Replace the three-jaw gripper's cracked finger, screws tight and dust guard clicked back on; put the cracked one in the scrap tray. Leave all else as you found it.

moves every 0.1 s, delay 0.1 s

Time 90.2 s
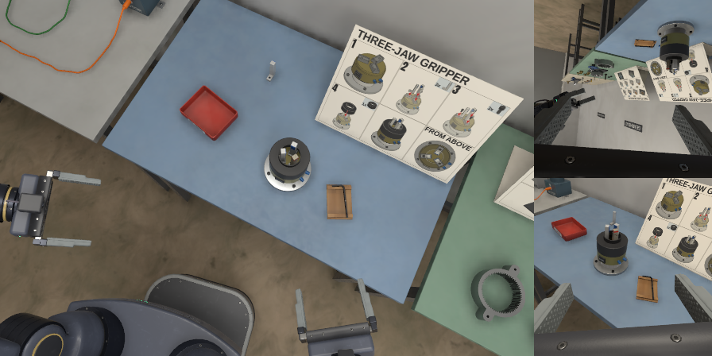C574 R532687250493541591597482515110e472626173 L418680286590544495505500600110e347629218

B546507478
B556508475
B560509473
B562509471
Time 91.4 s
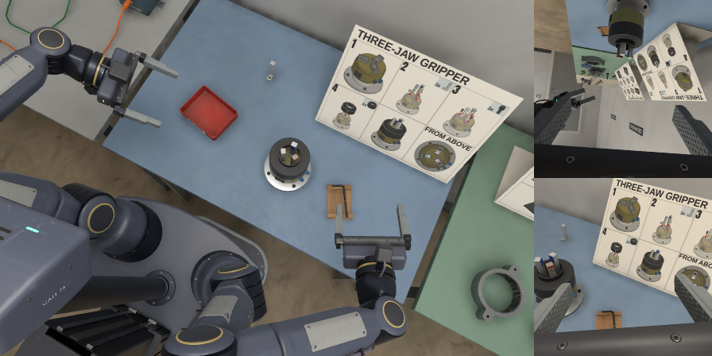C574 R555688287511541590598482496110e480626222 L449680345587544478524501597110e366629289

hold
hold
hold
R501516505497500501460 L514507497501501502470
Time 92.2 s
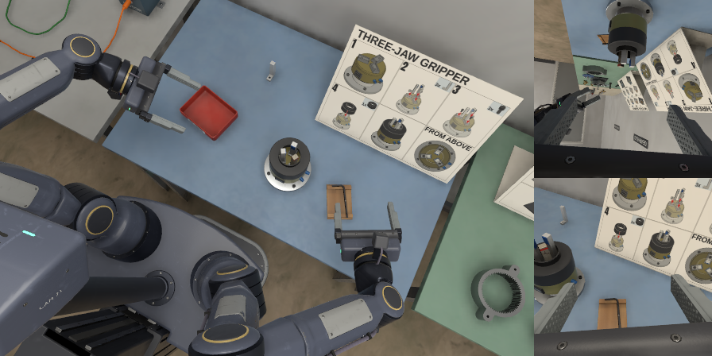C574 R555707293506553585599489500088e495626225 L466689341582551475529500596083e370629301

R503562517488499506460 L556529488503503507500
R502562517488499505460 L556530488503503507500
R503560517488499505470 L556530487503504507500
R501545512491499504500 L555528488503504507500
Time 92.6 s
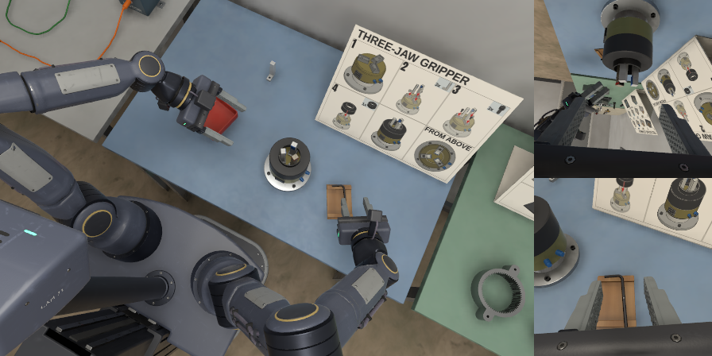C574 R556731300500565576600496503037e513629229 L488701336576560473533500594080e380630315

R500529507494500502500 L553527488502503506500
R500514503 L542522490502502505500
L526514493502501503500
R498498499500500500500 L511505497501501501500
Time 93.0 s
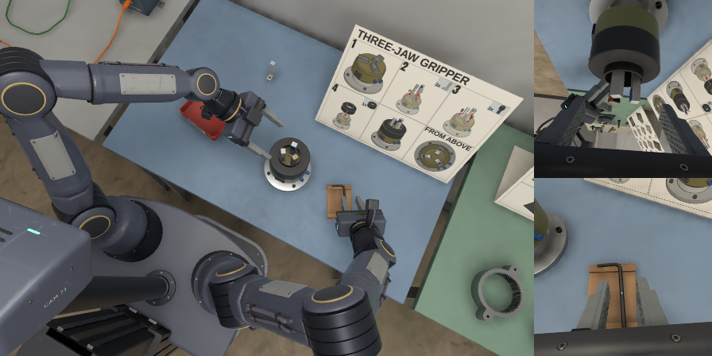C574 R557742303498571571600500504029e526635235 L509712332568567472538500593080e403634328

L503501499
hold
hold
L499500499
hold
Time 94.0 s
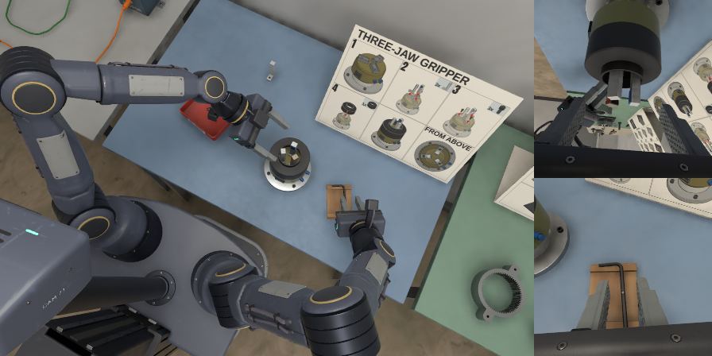C574 R557742302497571571600500504029e526634235 L510712331568568472538500592080e405634329

R498506499 L504507497
R498514499500499500500 L509516493
R498519499 L514523491
R498519499 L514524492
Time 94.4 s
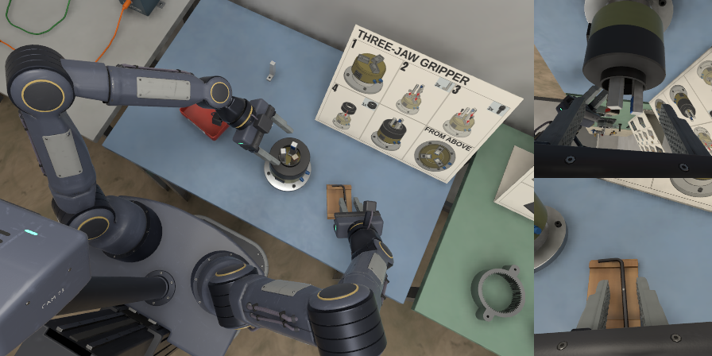C574 R557746302497571571600500505029e528636236 L513717329568568472538500592080e408635330

R498514499 L511519494
R499509499500500500500 L507512496
R499504499 L502505498
hold
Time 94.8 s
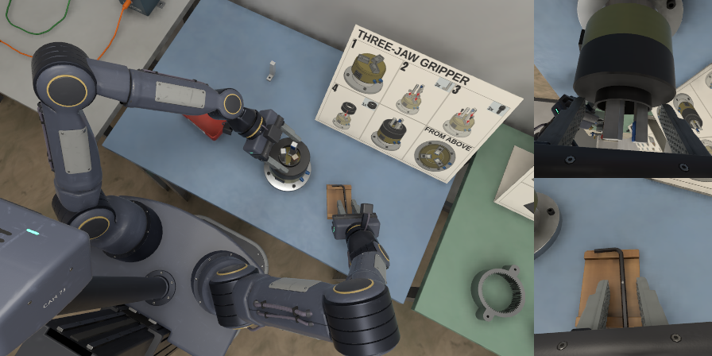C574 R556752302496571571600500505029e534640237 L518725327568568472538500592080e415639334

hold
R499499500500500500472 L499499500500499500460
L499500500500499500460
L499500500500500500460
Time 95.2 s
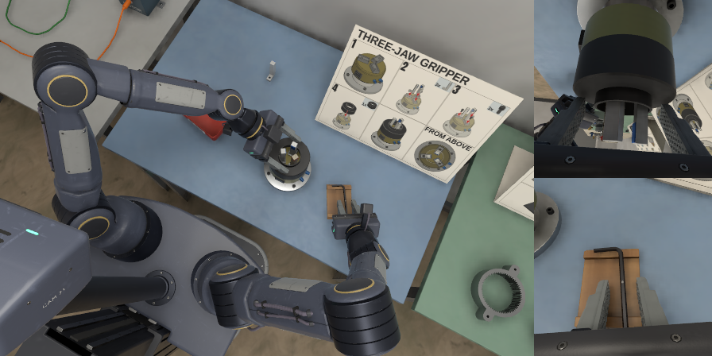C574 R556752302496571571600500505029e535640237 L518725327568568472538500593080e415639334

hold
L499499500500500500460
L499499500500500500460
L499499500500500500490
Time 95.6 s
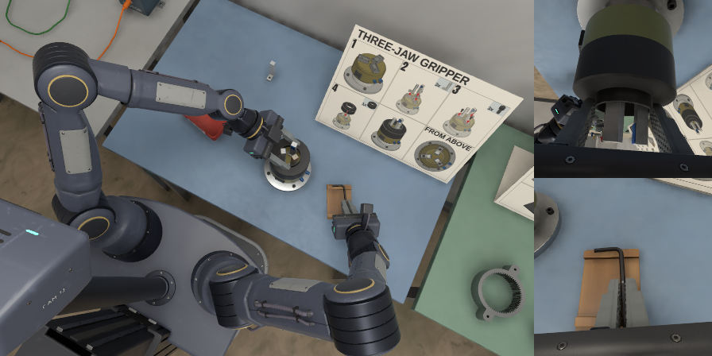C574 R556752302496571571600501505005e535640237 L518725327568568472538500593059e415639334

L499499500500500500490
L499499500500500500490
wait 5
L498487500
R499497499 L499474500
R498487499 L498461499
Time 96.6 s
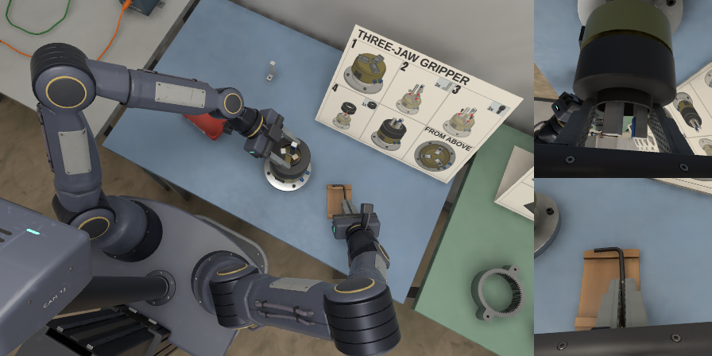C574 R557752302496571571600501505005e534640237 L518720328568568472538501593059e414637331

R496475501501499501500 L498456499
R487462508504493503500 L494455499
R477454515509485505500 L488461499
R466450521514478508500 L472473498500498499500
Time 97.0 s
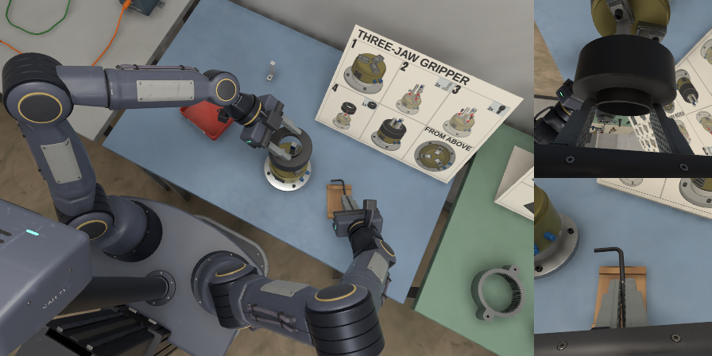C574 R553740305489568573599503512005e527635235 L517704327568568472538500593059e409633325

R459448526518474511500 L456487497500497500500
R455446528520472512500 L448506496500497500500
R455446527522473511500 L449523497500497500500
R457446526524475511500 L456538497500497500500
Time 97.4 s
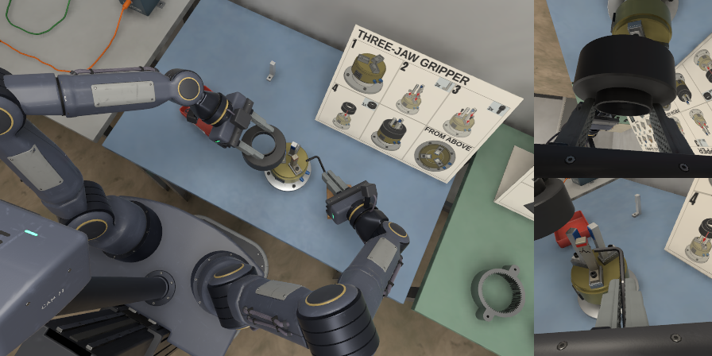C574 R536718315452543576586509549005e525634235 L499702326569567475534500594059e393629317

R459448524524477512500 L461547497500497501500
R469459518519482510500 L464552497500496501500
R479471512514488507500e513508506 L466554498500496500500
R489485505508495504500 L473552498500498500500
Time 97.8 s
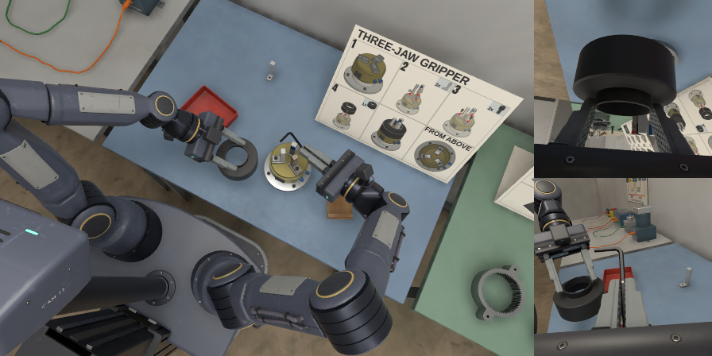C574 R520698325425511565565501576005e531638240 L481726325571567479528500596059e386631321

L483548498500499500500
L491539499
R499500500 L496527499
L499515499
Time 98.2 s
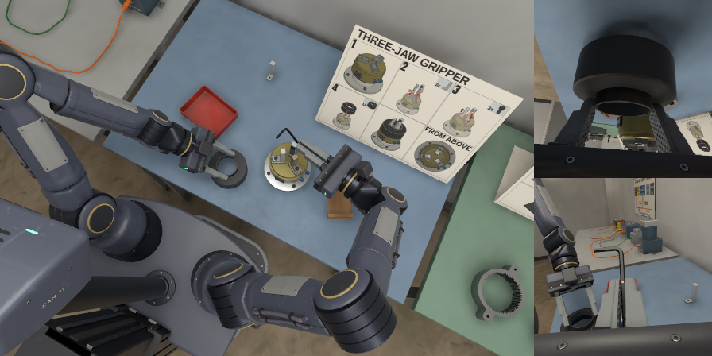C574 R520697325424508565565500576005e532638240 L476742325571567480526501596059e388638335

L499508499501500501521
hold
hold
L500501499500500500500
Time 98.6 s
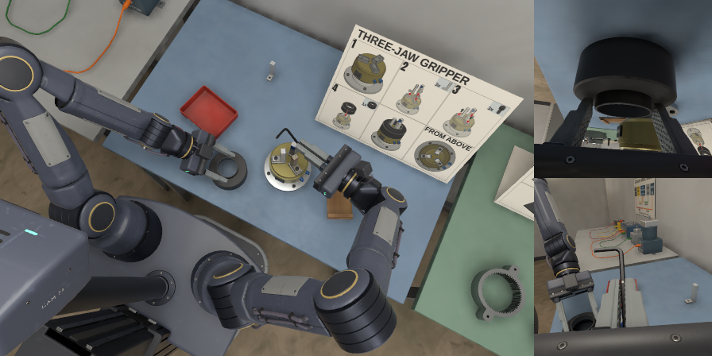C574 R520697325424508565565500576005e532638240 L476745325571568480527500596078e388642340

hold
hold
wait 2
L495491502
L489481503
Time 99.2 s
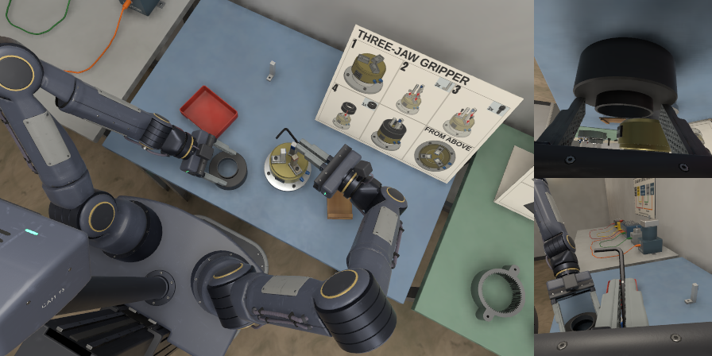C574 R520697325424508565565500576005e532638240 L476745325571568480527500596080e388642341

L484470503
L483465504501502499460
R499499499 L492464505506508498460
L504465505512516497460
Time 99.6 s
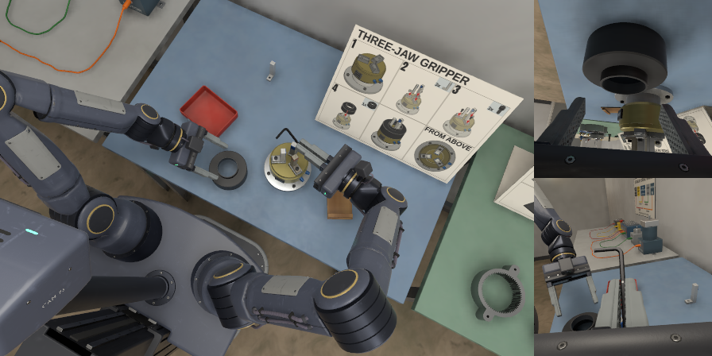C574 R520697325424508564565500576005e532638240 L470731327571567480529498596080e380631320

L516466506517524495500
L524466506520529492500
L527466506522531490461
L528466505522531489500
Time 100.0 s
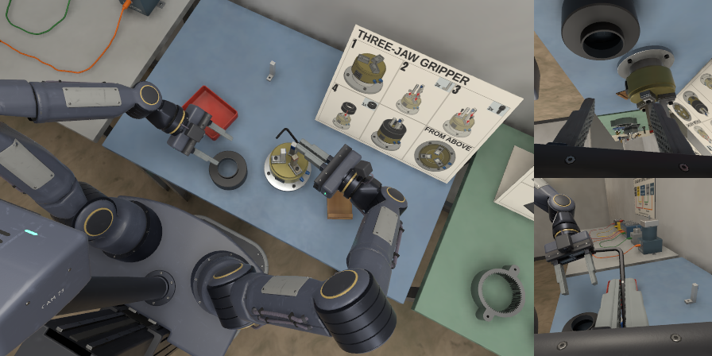C574 R520697325424508565565500576005e532638240 L477717330568568472560471575045e382631319

L528465505522532488500
L527466506521531488500
L528466506521531487500
L528466506520531486500
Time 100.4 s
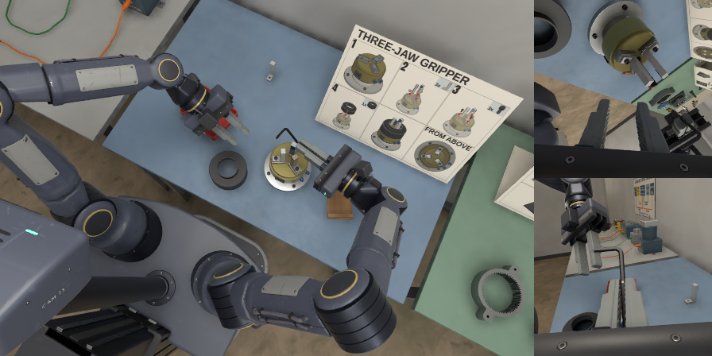C574 R520697325424508565565500576005e532638240 L490702333564567462577441526028e388632325

L528466506520530485500
L527467505519529484500
L527472502517527485500
L525482499513522488500
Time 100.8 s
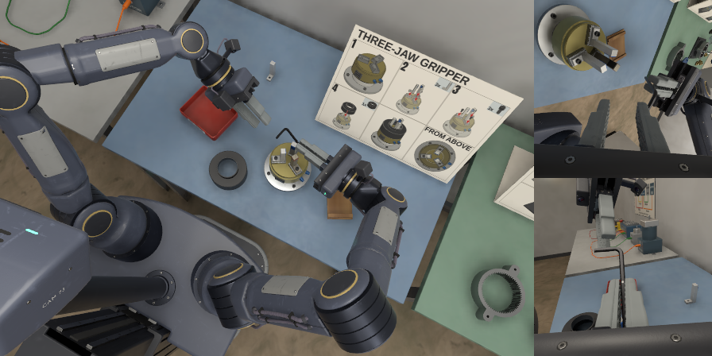C574 R520697325424508565565500576005e532638240 L501689335560566455564427479028e395635331

L519494495508513492500
L511504493503504497500
L504504494
hold
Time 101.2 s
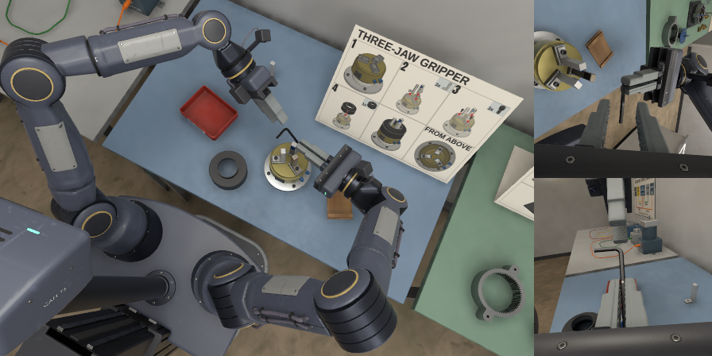C574 R520697325424508565565500576005e532638240 L510686334557565451549424456028e403638336

hold
hold
L499500500
L500501499
L503505496
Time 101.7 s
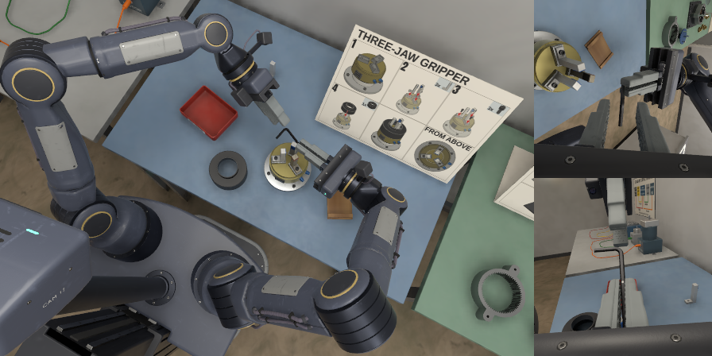C574 R520697325424508565565500576005e532638240 L510686334558565451549424457028e403638336

L508510492
L511513489499499501500
L512515488
L509511491
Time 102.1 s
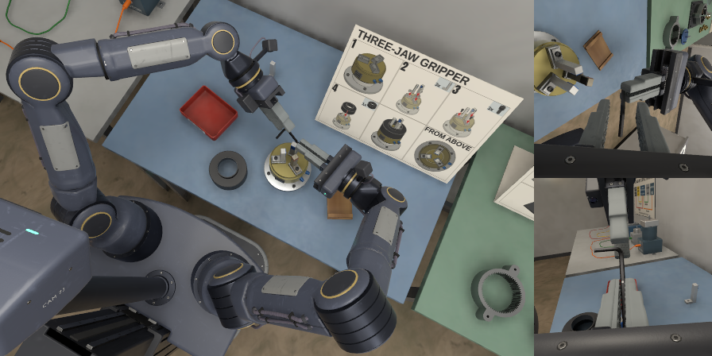C574 R520697325424508565565500576005e532638240 L513690331557565451550424457028e406639337

L505507494
hold
L499500499
hold
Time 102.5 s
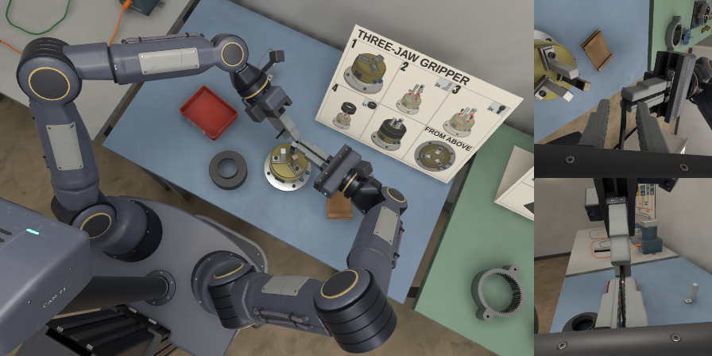C574 R520697325424508565565500576005e532638240 L517694328557565451550424458028e408640337

L499499500500500500472
hold
hold
hold
hold
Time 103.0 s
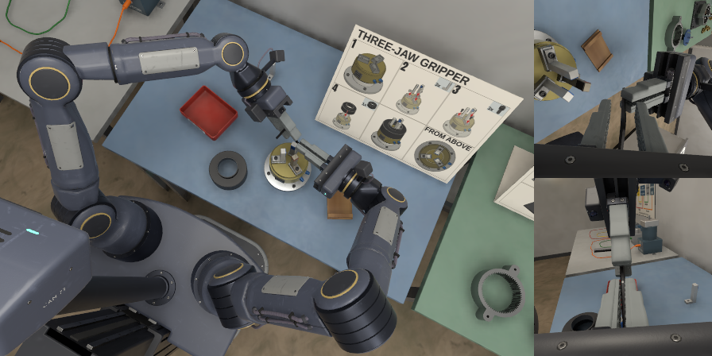C574 R520697325424508565565500576005e532638240 L517694328557565451550424458011e409640337

hold
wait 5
L498500499
L497499499
hold
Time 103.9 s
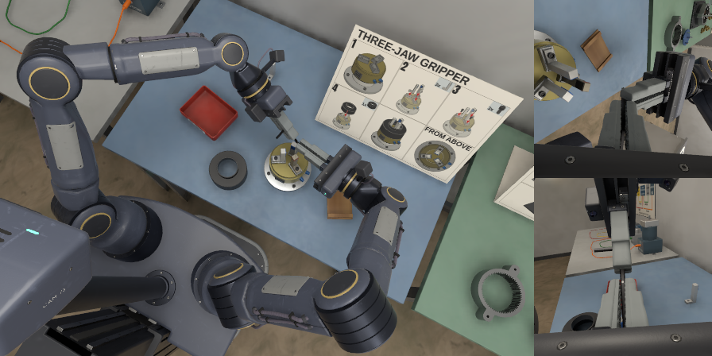C574 R520697325424508564565500576005e532638240 L517694328558565450550424458004e408640337

hold
hold
R500499499500500500524
hold
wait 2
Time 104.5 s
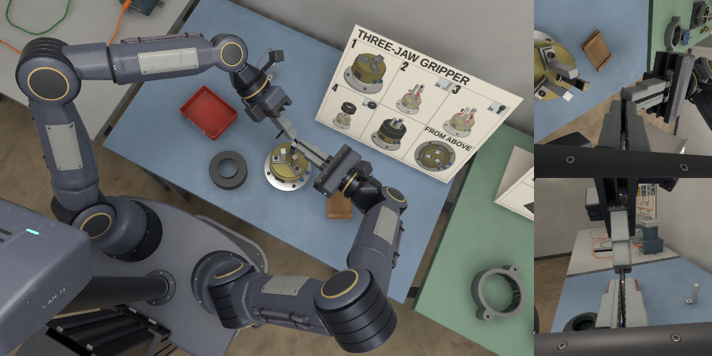C574 R519697325424508564564500577005e532638240 L516694328558565451550424458004e408640337

hold
hold
R503499496
R511498489
